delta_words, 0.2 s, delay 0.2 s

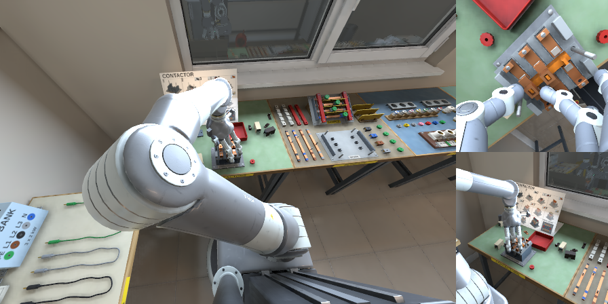R -35 585 438, 1 100 -1, 77 -2 -63, 22, tips 0 -24 175, 30 94 176, 0 22 178, -30 94 176. Base. Head -3 56. Camera 702, 0 83 56, 100 0 0

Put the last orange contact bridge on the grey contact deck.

R left 8 up 27 away 20 tipnear 1 ccw 14 open 10t500494500i500519489m500506500r500518491 B500500500
